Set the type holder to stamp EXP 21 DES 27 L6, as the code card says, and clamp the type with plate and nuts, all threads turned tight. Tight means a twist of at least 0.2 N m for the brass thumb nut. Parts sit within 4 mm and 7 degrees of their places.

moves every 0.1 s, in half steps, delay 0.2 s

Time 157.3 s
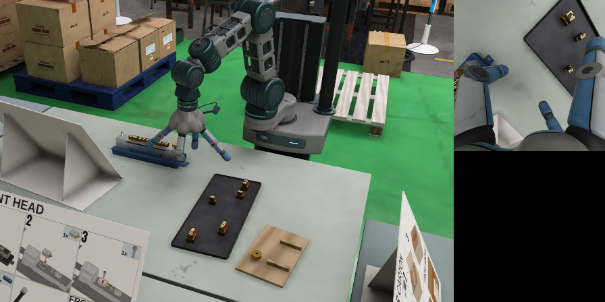C531 R480686556500600500473500404086t500434658i624500638m500539657r376500638e527590602

R567500394499486498500t500510500i500500499m500496500r500500499
R565500394497484499500t500512500
R565500394497484499500t500512500r499500499
R567500394498486501500t500512500
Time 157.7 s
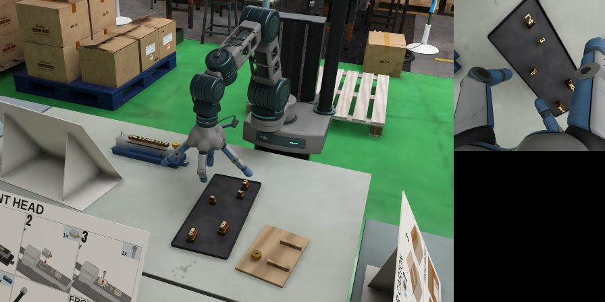C531 R495686533501600501483501402062t500446657i623500639m500527655r377500639e530594589

R565500394498486501500t500512500
R565500394497486499500t500512500
R563502395497488499500t500512500
R561504399498488501500t500509497i498500501m500484494r502500502
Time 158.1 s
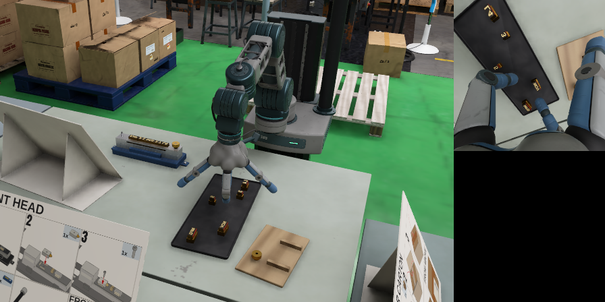C531 R509686510500600501494501400052t500459657i624500638m500530657r376500638e534601574

R554514407498490501500t500504500i499500500m500499500r500500499
R543524420497492499500t500507498i498500502m500490497r502500501
R526538438497494499500t500499502i501500499m500508503r499500499
R512548456497496499500
